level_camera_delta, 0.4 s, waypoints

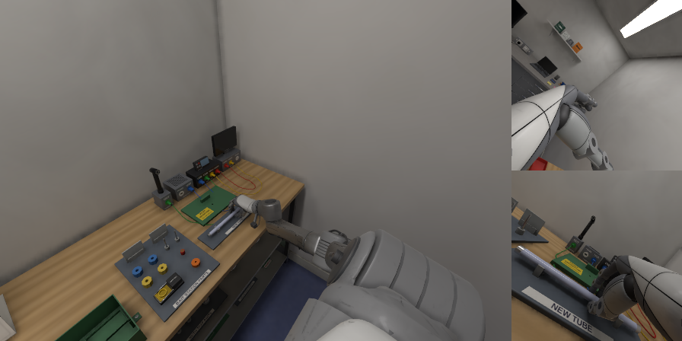R -101 747 732, -40 87 30, -69 -50 52, 13, tips 16 35 135, 26 64 136, 7 64 136, -11 44 71. L -668 29 -269, -94 2 34, 34 8 94, 104, tips 9 10 133, 25 -112 135, 6 -113 135, -11 -113 131. Base. Head -49 34. Camera 781, 0 57 82, 100 0 0

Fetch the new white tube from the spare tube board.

R499495500500500500487t501513495i499494497m500494496r500500496 L499500501 E501500
